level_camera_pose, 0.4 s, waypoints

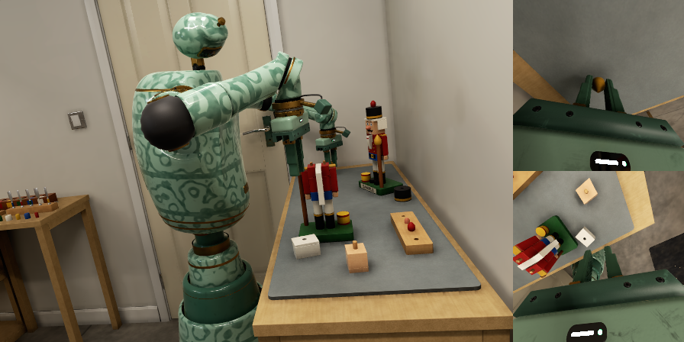R 59 206 842, 0 100 0, -43 0 -90, 23. L 257 394 1581, 0 100 0, -81 1 -59, 23. Base. Camera 1255, -4 23 97, 99 15 0
R515552460500600500457500410023 L564599645500600500419501441023 B500500500

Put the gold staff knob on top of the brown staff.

L552585608499600500419499442000
